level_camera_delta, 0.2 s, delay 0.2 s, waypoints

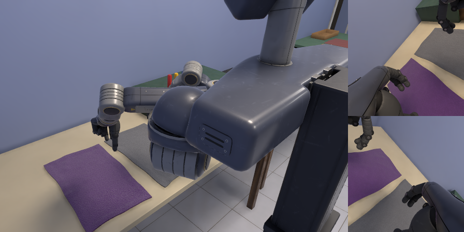R -32 525 902, 1 100 -1, -88 1 47, 52, tips 15 13 125, 24 80 125, 6 80 125, -10 40 66, -21 39 60. L -184 524 751, 0 100 -1, 44 -1 -90, 52, tips 15 -13 124, 24 -80 125, 6 -80 125, -10 -40 66, -21 -39 60. Base. Camera 1538, 2 49 87, 100 -4 0

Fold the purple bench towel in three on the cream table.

R423556510500499500499t500499499i500500500r500500499l500500498 L428556522501499500500t500500501i500500500m500500500r500500500l500500501 B500501500
